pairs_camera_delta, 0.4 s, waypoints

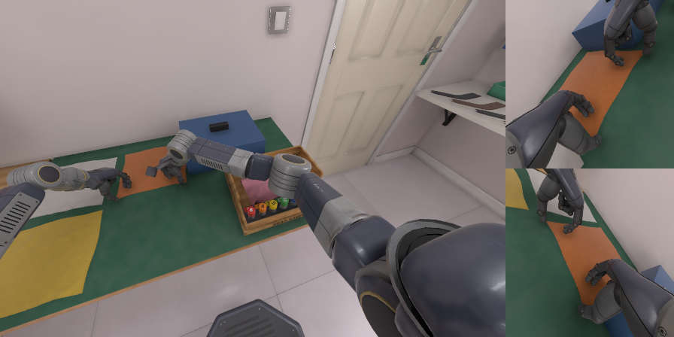R -295 39 699, 0 69 73, -82 -42 40, 43, tips 15 18 124, 24 76 125, 6 76 125, -10 40 66, -21 39 60. L -473 83 655, 1 69 73, -16 72 -68, 43, tips 15 -18 125, 24 -76 125, 6 -76 125, -10 -41 66, -22 -39 60. Base. Camera 553, 0 -69 -72

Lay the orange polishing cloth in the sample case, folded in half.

R: position x=+0 y=+3 z=+3 grip=+1 thumb thumb_x=+0 thumb_y=+1 thumb_z=-1 index index_x=+0 index_y=+1 index_z=+0 ring ring_x=+0 ring_y=+0 ring_z=-1 little little_x=+0 little_y=+0 little_z=+0 | L: position x=+0 y=+2 z=+2 grip=-1 thumb thumb_x=+0 thumb_y=+0 thumb_z=+0 index index_x=+0 index_y=+0 index_z=+0 middle middle_x=+0 middle_y=+0 middle_z=+0 ring ring_x=+0 ring_y=+0 ring_z=-1 little little_x=+0 little_y=+0 little_z=+0 | base forward=+0 left=+0 turn_left=+0.0
